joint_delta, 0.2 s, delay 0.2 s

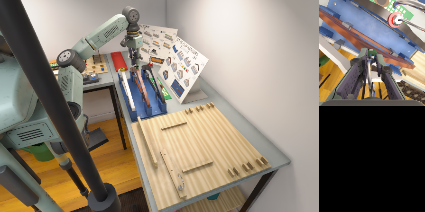R joints -88 109 70 74 76 114 159, 592 412 237, 0 0 -100, 48 -88 0, 16. Torso joints 603. Base. Camera 376 -520 681, 27 73 -63, 93 -37 -3

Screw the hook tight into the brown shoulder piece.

R502495494500506505595534 B500500500
